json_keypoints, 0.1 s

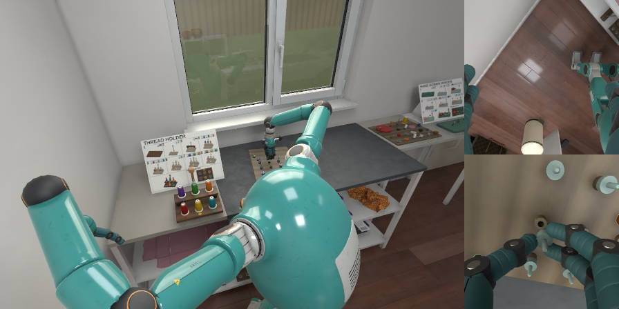R 377 -542 58, 1 0 -100, -84 54 0, 6, tips 0 -12 145, 12 13 146, -12 9 146. L 315 484 358, 0 0 -100, 0 -100 0, 126, tips 0 75 145, 12 -74 147, -12 -74 147. Base. Camera -195 528 892, 52 -65 -56, -80 -60 -6
{"right": {"points": [376.2, -542.7, 177.6, 387.8, -549.4, 57.7, 366.1, -535.4, 57.6], "thumb": [0.0, -12.2, 144.7], "index": [11.5, 12.6, 146.5], "middle": [-11.5, 9.0, 146.0]}, "left": {"points": [315.3, 483.7, 478.4, 315.4, 410.5, 358.5, 315.4, 556.6, 358.3], "thumb": [0.0, 75.1, 145.5], "index": [11.5, -74.1, 146.5], "middle": [-11.5, -74.1, 146.5]}, "base": [0.0, 0.0, 0.000]}

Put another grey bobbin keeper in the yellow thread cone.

{"right": {"points": [384.1, -506.2, 206.6, 392.3, -510.0, 86.5, 375.0, -500.1, 86.7], "thumb": [0.0, -2.3, 140.5], "index": [11.5, 3.5, 143.3], "middle": [-11.5, 3.1, 143.6]}, "left": {"points": [315.4, 484.0, 478.2, 315.5, 410.8, 358.3, 315.5, 556.9, 358.1]}, "base": [-0.1, -0.1, 0.000]}
